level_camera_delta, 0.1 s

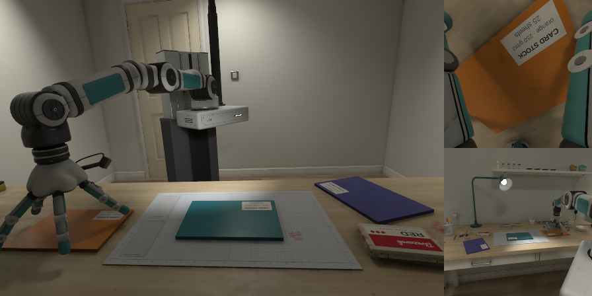R -353 268 443, 0 100 0, -9 0 -100, 158, tips 0 -117 127, 112 -37 130, 70 95 129, -69 95 129, -112 -36 129. Camera 285, -1 25 97, 100 6 0

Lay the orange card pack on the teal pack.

R500502500t500500500i503499497m500500500r499501500l501500500
